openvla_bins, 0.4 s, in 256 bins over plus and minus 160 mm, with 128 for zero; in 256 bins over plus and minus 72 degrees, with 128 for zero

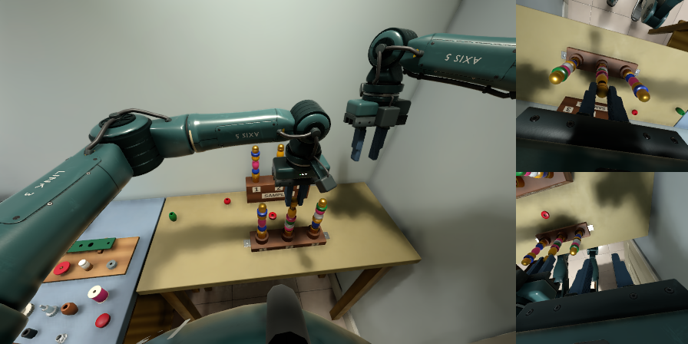R 249 -41 457, 2 87 48, 99 -7 8, 33. L 89 69 482, 0 76 65, -99 7 -8, 19. Base. Camera 1330, 0 -76 -65

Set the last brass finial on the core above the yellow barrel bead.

128 128 128 128 128 128 78 128 134 133 128 128 128 68 128 128 128
